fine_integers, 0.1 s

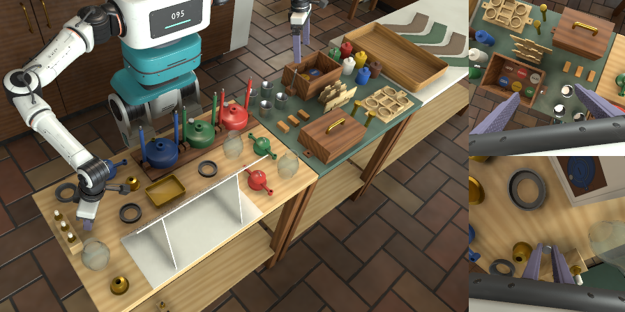R 437 -521 17, -15 -17 -97, 76 -65 0, 22. L 345 443 229, 22 13 -97, 50 -87 0, 128. Base. Camera 1107 -633 1059, -45 47 -76, 63 77 10
43738,-52099,1693,27489,12767,-3191,2169,34505,44262,22904,-29452,-7826,-3867,12800,0,0,0

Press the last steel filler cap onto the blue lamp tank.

43077,-51386,5427,27527,12698,-3201,1178,34487,44275,22905,-29454,-7826,-3872,12800,-18,-1,0
